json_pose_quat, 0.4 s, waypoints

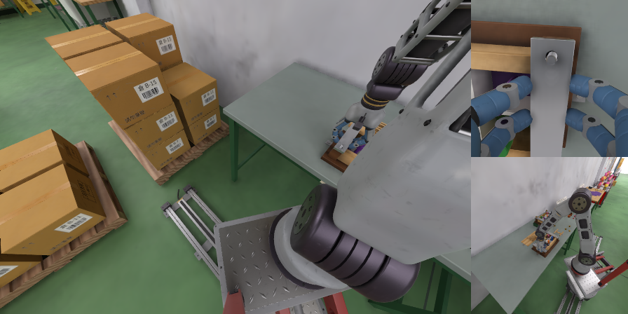R 569 -296 81, -7 -6 -100, 78 62 -9, 31, tips 19 -22 146, 18 24 146, -18 21 146, -18 -25 146. Base. Camera 292 175 519, 54 -12 -83, -21 -98 0
{"arm": {"position": [0.569, -0.296, 0.081], "rotation": [0.016, -0.434, -0.900, 0.043], "gripper": 0.031, "thumb": [0.019, -0.022, 0.146], "index": [0.018, 0.024, 0.146], "middle": [-0.018, 0.021, 0.146], "ring": [-0.018, -0.025, 0.146]}, "base": [0.000, 0.000, 0.000]}

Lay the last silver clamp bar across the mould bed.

{"arm": {"position": [0.569, -0.296, 0.080], "rotation": [0.022, -0.430, -0.902, 0.046], "gripper": 0.033, "thumb": [0.019, -0.024, 0.146], "index": [0.018, 0.025, 0.146], "middle": [-0.018, 0.022, 0.146], "ring": [-0.018, -0.026, 0.146]}, "base": [0.001, 0.000, 0.000]}
